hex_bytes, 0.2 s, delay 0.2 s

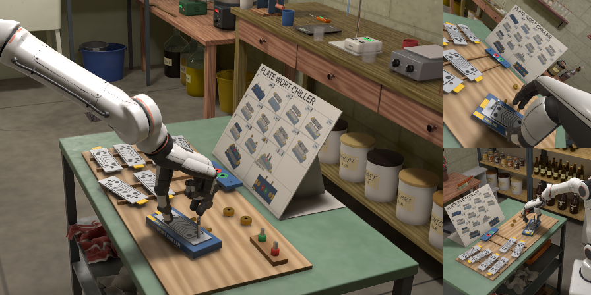R -68 725 1304, -1 100 0, 79 1 62, 57, tips 21 28 177, 34 106 178, 9 106 178, -14 60 83, -31 57 76. Base. Camera 806, 1 40 92, 100 -3 0

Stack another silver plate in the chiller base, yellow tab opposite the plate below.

9E489779D8108028499408008008008008008008008008008047FC81B7FF7FE814800800800
